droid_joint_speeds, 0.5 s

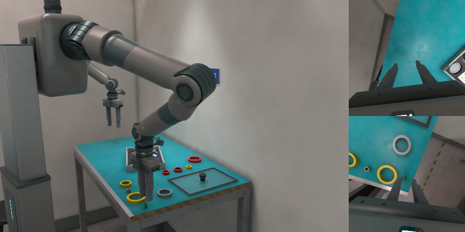R joints 48 70 -120 134 -159 60 -89, 207 -360 50, 0 -1 -100, -3 -100 1, 34. L joints 85 57 -124 98 81 -53 60, 541 419 129, 0 0 -100, 26 -97 0, 64. Torso joints 918. Camera -435 -1243 612, 65 73 -22, 74 -67 -1

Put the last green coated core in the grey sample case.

[-0.06, -0.06, 0.01, -0.08, -0.05, -0.03, 0.05, 0.74, 0.00, 0.00, 0.00, 0.00, 0.00, 0.00, 0.00, 0.50, 0.000]
